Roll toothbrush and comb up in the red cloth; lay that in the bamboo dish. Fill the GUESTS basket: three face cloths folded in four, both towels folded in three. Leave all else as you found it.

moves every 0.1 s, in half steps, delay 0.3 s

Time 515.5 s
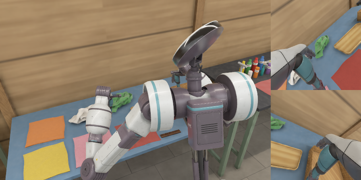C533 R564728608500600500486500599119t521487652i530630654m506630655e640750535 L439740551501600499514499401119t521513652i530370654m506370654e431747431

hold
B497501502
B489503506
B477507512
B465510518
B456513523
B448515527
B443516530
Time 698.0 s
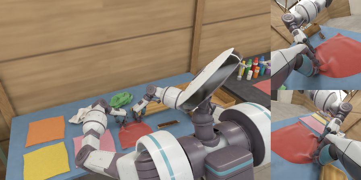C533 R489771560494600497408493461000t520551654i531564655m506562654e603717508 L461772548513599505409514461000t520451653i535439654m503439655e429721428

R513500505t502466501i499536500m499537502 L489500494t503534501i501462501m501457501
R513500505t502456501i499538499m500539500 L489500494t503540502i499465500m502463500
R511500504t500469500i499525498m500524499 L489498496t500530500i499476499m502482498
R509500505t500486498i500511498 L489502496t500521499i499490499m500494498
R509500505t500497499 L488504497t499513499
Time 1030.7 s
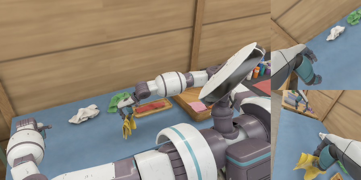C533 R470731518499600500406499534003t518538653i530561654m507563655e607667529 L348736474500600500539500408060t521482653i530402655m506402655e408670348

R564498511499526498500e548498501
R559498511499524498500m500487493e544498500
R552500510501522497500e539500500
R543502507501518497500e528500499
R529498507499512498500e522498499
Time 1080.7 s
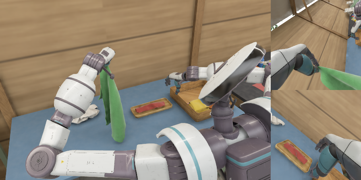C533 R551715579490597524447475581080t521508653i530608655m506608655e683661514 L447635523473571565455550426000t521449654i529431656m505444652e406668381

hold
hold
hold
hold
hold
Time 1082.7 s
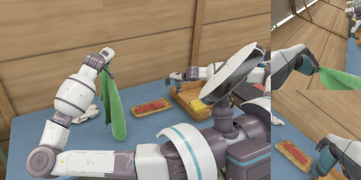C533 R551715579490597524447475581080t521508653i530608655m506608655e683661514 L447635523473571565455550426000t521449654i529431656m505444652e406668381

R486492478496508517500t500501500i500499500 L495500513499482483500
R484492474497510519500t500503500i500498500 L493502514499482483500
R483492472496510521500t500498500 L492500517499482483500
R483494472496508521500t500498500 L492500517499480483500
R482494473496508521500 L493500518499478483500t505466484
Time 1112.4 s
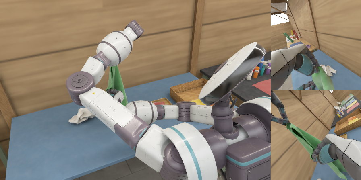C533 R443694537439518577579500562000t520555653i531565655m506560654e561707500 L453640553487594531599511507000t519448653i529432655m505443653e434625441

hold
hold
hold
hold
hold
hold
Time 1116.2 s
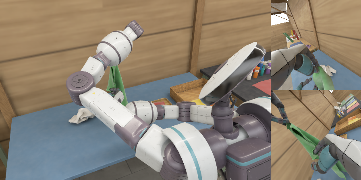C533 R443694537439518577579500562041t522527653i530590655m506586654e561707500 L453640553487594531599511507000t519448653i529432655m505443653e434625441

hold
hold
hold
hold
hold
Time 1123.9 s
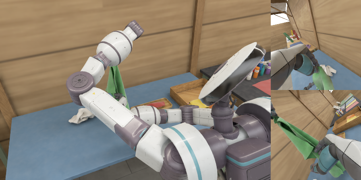C533 R448706540439518578579500562048t522524653i530592655m506592654e567714500 L453640553487594531599511507000t519448653i529432655m505443653e434625441

hold
hold
hold
hold
hold
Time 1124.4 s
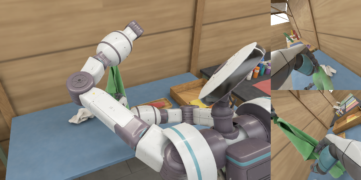C533 R448706540440518578579500561048t522524653i530592655m506592654e567714500 L453640553487594531599511507000t519448653i529432655m505443653e434625441

hold
hold
R501498502500498500500
R501494502501496502500e508492509
R502488504501494502500
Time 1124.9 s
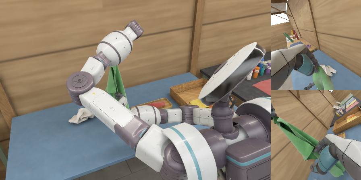C533 R448706540440518578579500561048t522524653i530592655m506592654e567714500 L453640553487594531599511507000t519448653i529432655m505443653e434625441

R500484504500494500500
R500484504500494500500
R500480504
R499478503
R497476499
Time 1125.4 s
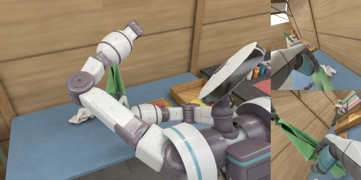C533 R448704541437517575577500564048t522524653i530592655m506592654e569712502 L453640553487594531599511507000t519448653i529432655m505443653e434625441

R499480498
R500482500e499486507
R500486500
R500490500
R500496500
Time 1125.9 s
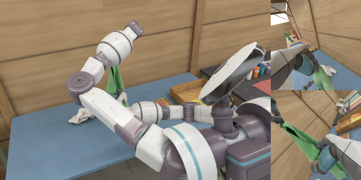C533 R447698541435517574576500566048t522524653i530592655m506592654e569710503 L453640553487594531599511507000t519448653i529432655m505443653e434625441

hold
hold
hold
hold
hold
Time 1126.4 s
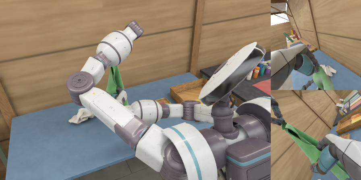C533 R447696542435517574576500565048t522524653i530592655m506592654e569709504 L453640553487594531599511507000t519448653i529432655m505443653e434625441

hold
hold
hold
hold
hold
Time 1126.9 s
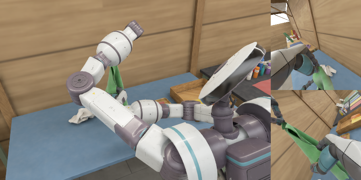C533 R447696542435517574576500565048t522524653i530592655m506592654e569709504 L453640553487594531599511507000t519448653i529432655m505443653e434625441

R501500502t500504500i500496500m500497500e501492506
R503500503t500505500i500494500m500495500e504486509
R504500505t500505500i500494500e506496504
R504498505t500504500i500494500m500495500e505510498
R506502504t500503500i500494500m500495500e506520493
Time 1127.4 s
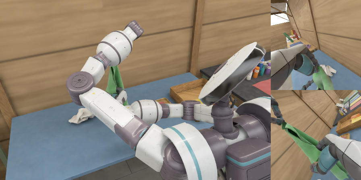C533 R447696542435517575576500565047t522524653i530592655m506592654e569708504 L453640553487594531599511507000t519448653i529432655m505443653e434625441

R507500506t500503500i500494500m500495500e506520493
R507500506t500503500i500494500m500495500e505520491
R506500504t499503500i500494500m500495500e505520491
R503498503t499504500i500494500m500495500e504510494
R503500501t500504500i500494500m500495500
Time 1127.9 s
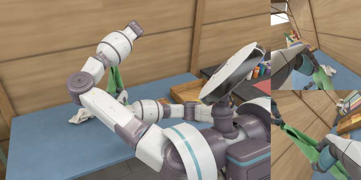C533 R449696543435517574576500566032t522531653i530582655m506584654e570710504 L453640553487594531599511507000t519448653i529432655m505443653e434625441

Rt500504500i500494499m500495500
Rt500504500i500493499m500495500
Rt500504500i500494500m500495500
Rt500504500m500495500
Rt500505500i500495500m500495500
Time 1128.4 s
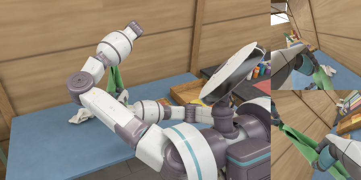C533 R450696544435517574576500565018t521536653i530573655m506576654e571713503 L453640553487594531599511507000t519448653i529432655m505443653e434625441

Rt500505500i500494500m500495500
Rt500505500i500494499m500495500
Rt500505500m500495500
Rt500506500m500495500
Rt500507500m500495500
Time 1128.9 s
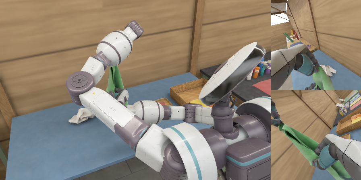C533 R450696544435517575576500565004t522542653i530565655m506568655e571713503 L453640553487594531599511507000t519448653i529432655m505443653e434625441

Rt501509498i500493498m500497499
Rt502523492i499483494m501493496
Rt504535485i498475489m501489493
Rt505537484i498474488m501488494
hold
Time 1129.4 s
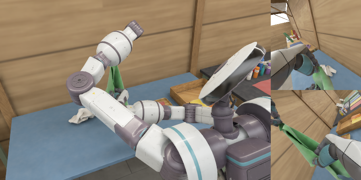C533 R450696544435517575576500565000t521545655i530565655m506562655e571713503 L453640553487594531599511507000t519448653i529432655m505443653e434625441

hold
Rt505537484
hold
hold
hold
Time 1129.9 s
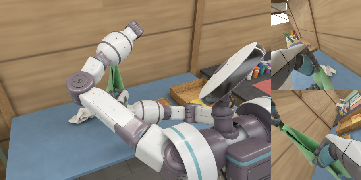C533 R450696544435517575576500565000t521546654i530562655m505560654e571713503 L453640553487594531599511507000t519448653i529432655m505443653e434625441

hold
hold
hold
hold
hold
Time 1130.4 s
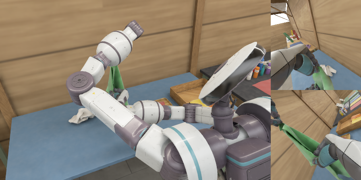C533 R450696544435517575576500565000t521546654i530562655m505560654e571713503 L453640553487594531599511507000t519448653i529432655m505443653e434625441

hold
hold
hold
hold
hold
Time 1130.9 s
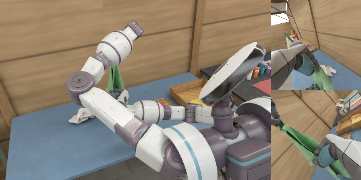C533 R450696544435517575576500565000t521546654i530562655m505560654e571713503 L453640553487594531599511507000t519448653i529432655m505443653e434625441

hold
hold
hold
hold
hold
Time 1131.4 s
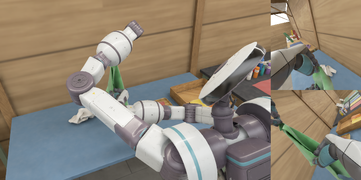C533 R450696544435517575576500565000t521546654i530562655m505560654e571713503 L453640553487594531599511507000t519448653i529432655m505443653e434625441

hold
L500500500500498500500
R505498491499500498500e503510497 L499500498502496499500
R509496481498498496500e502520490 L498500496505494496500e500490496
R511492471500498496500e504526485 L496500495506490493500e499484492
R513488466502498495500e506514493 L494496492507486490500e499484492
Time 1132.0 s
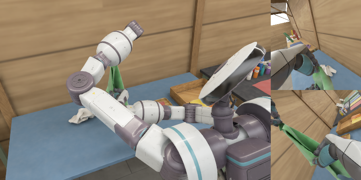C533 R450696544435517575576500565000t521546654i530562655m505560654e571713503 L453640553487594531599511507000t519448653i529432655m505443653e434625442

R514488461501496493500e508492509 L492500491508486488500e498484490
R516488462500496489500e509484516 L490500491508484488500e495478485
R515486465501496487500e508486514 L487498490508482488500e497474484
R514488468501494487500e509490511 L486500489507482486500e496476482
R512484473501492487500e510488513 L484500488508482483500e495476478
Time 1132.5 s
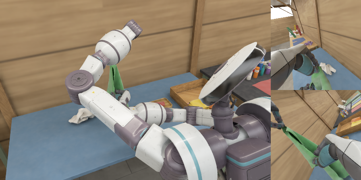C533 R453694535434520573574496567000t521546654i530562655m505560654e573716502 L452640552490593535598504517000t519448653i529432655m505443653e434622439

R512484477502492484500 L481498487508482483500e494476476
R516488482503492481500 L479500483506482484500e493476475
R520488485502492479500 L477500482506482484500e492476471
R521484489501490478500 L474498481508482483500e490476467
R522488490501490478500 L473504479506484484500e488484468
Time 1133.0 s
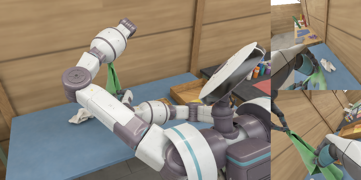C533 R457690527433528569568486572000t521546654i530562655m505560654e576712506 L448640549496591542593489534000t519448653i529432655m505443653e432615434

R522486495501490478500 L473498479507484486500e487494475
R520486496501488478500 L471500478506484484500e484504479
R517488499501488478500 L471502480506484484500
R514488498501490478500 L471504480506484484500
R512482501501490478500 L472502482506484484500
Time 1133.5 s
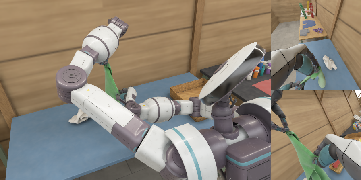C533 R463687524434540564557472577000t521546654i530562655m505559654e582706511 L441640544501588548584473547000t519448653i529432655m505443653e429611426

R508482503501490478500 L472502482506484484500
R504482505503488477500e513462520 L472502482504486485500
R503480507503488477500e511458521 L472504482504486485500
R502480510501490478500e510462518 L473504483504484485500
R500480511501490478500e508464514 L475504483504484485500
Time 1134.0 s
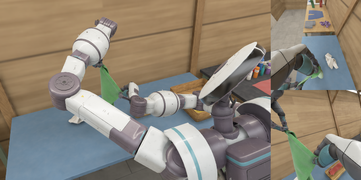C533 R467683523438553558542460581000t521546654i530562655m505559654e587699517 L434641539507584554570458557000t519448653i529432655m505443653e424614420

R499476513501490478500e508460514 L475506483504486485500
R498478514501488478500 L475508483504486485500
R498476514501488478500 L473508483504486483500
R496476515501490478500 L471508484504486483500
R494472516501490478500 L471506484504486483500
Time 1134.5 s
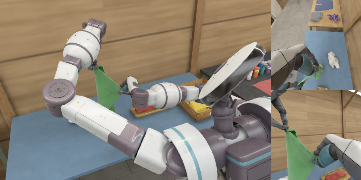C533 R467678526446565554524451584000t521546654i530562655m505559654e590688521 L427642535511580559555446564000t519448653i529432655m505443653e420618414

R492472517501488478500 L469506483504488483500
R492468517501488478500e502450510 L466506482504488485500e490510476
R490466517501490478500e500446509 L461508482504486485500e490508476
R484464518502490479500 L461504482504486483500
R478464519502490479500 L461506482502488484500
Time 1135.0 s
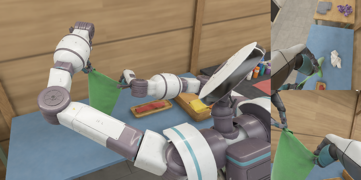C533 R466672530456575549504447585000t521546654i530562655m505559654e591678524 L419644530515576563537436568000t519448653i529432655m505443653e417623409

R472466517500490480500 L461506482503490488500
R470468516501490482500 L465504485503490488500
R469468514502492486500 L468504486501492488500
R468468512501494488500e475460493 L469504485500492491500
R468470512501494488500 L470502487501492493500
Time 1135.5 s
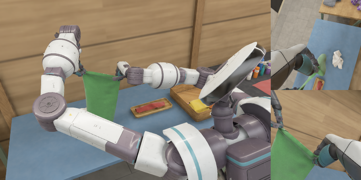C533 R461663535467582547486447583000t521546654i530563655m505559654e587665525 L409646526518572567520430569000t519448653i529432655m505443653e414626403

R466470513501494488500 L470502487501494493500
R465472511500494491500 L473504488501494493500
R465472511500494491500 L473502488501494493500
R467474510501496493500 L475500489501496493500
R473476508502496495500 L478500490502496495500
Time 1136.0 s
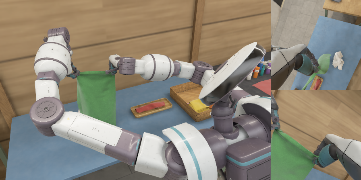C533 R453654538476585546474448581000t521547654i530563655m505559654e580655523 L401647522519569570508428569000t519448653i529432655m505443653e412629400

R478482505500498496500 L484502494501498497500e499498494
R485486506501498497500 L489502496499498498500e501492497
Le501496497
R498500501 L500500500
R500500500500500500500
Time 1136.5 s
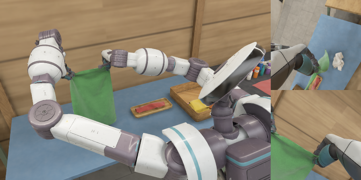C533 R445648541480587545467451580000t521547654i530563655m505559654e573648520 L394647520520567571502427568000t519448653i529432655m505443653e412630398

hold
L499500498
hold
hold
hold
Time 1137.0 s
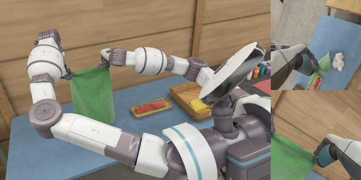C533 R444647541481587546466450580000t521547654i530563655m505559654e572648519 L394647519520567571501427569000t519448653i529432655m505443653e412629398

hold
hold
hold
hold
hold
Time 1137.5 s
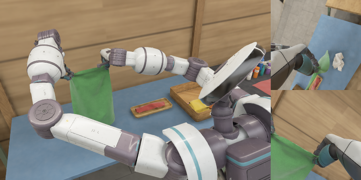C533 R444647541480587546466450580000t521547654i530563655m505559654e572648519 L394647519520567571501427569000t519448653i529432655m505443653e412629398

hold
hold
hold
hold
hold
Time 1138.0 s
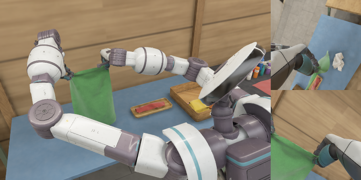C533 R444647541480587546466450580000t521547654i530563655m505559654e572648519 L394647519520567571501427569000t519448653i529432655m505443653e412629398

hold
hold
hold
hold
hold
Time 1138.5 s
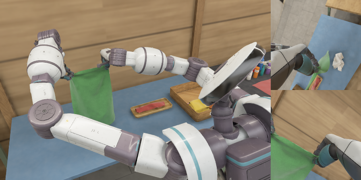C533 R444647541480587546466450580000t521547654i530563655m505559654e572648519 L394647519520567571501427569000t519448653i529432655m505443653e412629398

hold
hold
hold
hold
hold
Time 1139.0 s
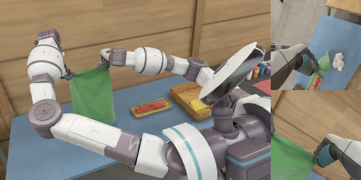C533 R444647541480587546466450580000t521547654i530563655m505559654e572648519 L394647519520567571501427569000t519448653i529432655m505443653e412629398

hold
hold
hold
hold
hold
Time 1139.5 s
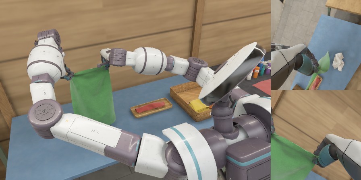C533 R444647541480587546466450580000t521547654i530563655m505559654e572648519 L394647519520567571501427569000t519448653i529432655m505443653e412629398

hold
hold
hold
hold
hold
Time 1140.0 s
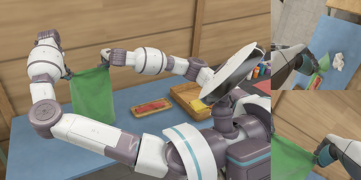C533 R444647541480587546466450580000t521547654i530563655m505559654e572648519 L394647519520567571501427569000t519448653i529432655m505443653e412629398

hold
hold
hold
hold
hold
